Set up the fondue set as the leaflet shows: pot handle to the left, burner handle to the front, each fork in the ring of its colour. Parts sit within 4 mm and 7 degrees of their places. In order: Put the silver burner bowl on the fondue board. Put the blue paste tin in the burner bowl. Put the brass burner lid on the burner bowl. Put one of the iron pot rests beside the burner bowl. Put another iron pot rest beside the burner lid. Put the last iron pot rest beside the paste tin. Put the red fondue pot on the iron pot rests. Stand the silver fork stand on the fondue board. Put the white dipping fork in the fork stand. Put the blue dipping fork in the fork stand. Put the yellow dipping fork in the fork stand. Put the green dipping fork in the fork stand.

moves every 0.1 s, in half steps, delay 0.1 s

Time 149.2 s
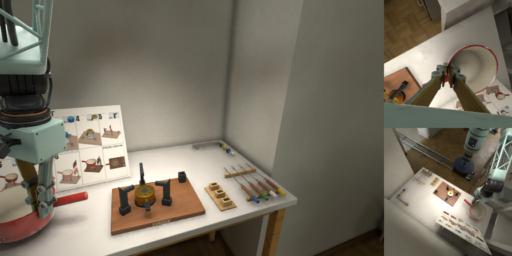C520 R406592358492600502405492530008e485450282

R507466508499536503500
R508470510499534503500
R511470511499534503500
R511472511498534501500
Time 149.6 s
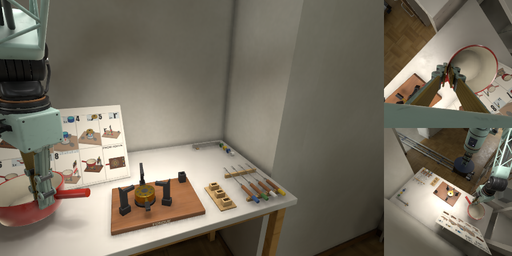C520 R408585360494600503419493558008e486447282

R513472512498534501500
R515474516500534500500
R519476516501534502500
R518478518501534502500
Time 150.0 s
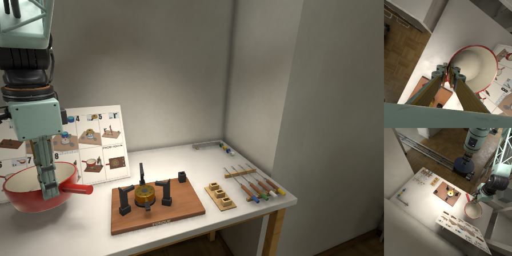C520 R411581363496600502435496576008e488446283

R521478520500534500500
R521478520500534500500
R523478519500536500500
R523478519501536502500
